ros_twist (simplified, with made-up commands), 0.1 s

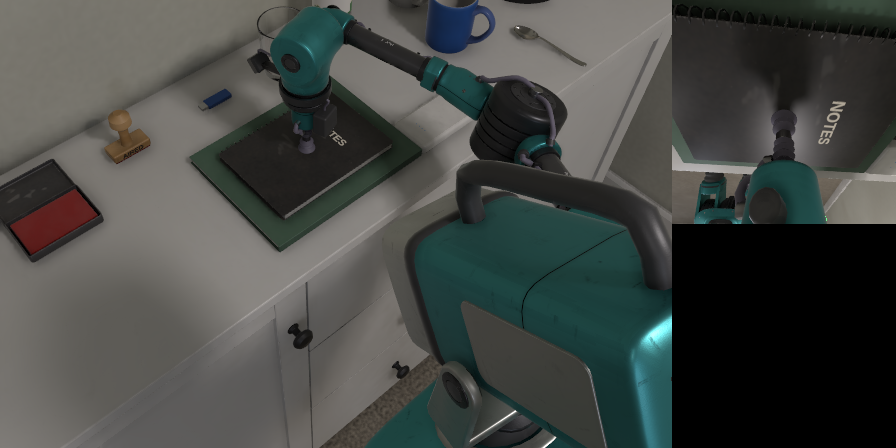R 584 -210 28, 0 0 -100, 33 -94 0, 0. Camera 12 246 828, 44 -40 -80, -66 -75 1

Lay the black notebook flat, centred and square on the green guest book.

twist: {linear: {x: 0.000, y: 0.000, z: 0.030}, angular: {x: 0.00, y: 0.00, z: 0.00}}
gripper: {position: 0.040}
